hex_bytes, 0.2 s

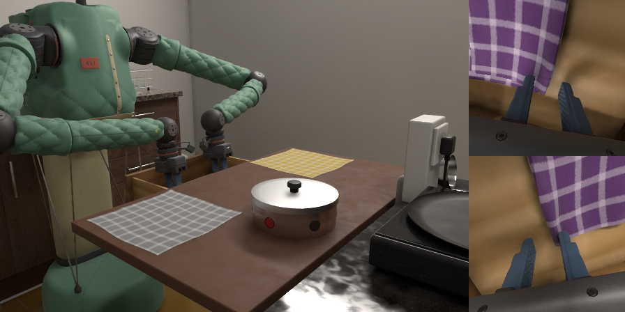R -206 456 1238, 13 99 -11, 74 -17 -65, 30. L -58 456 1405, 13 99 -11, -74 17 65, 30. Base. Camera 1146, 0 26 97, 100 2 0

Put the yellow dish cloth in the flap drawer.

8017C77F7893802801BAF80283B7FF76D7FE803B98800800800
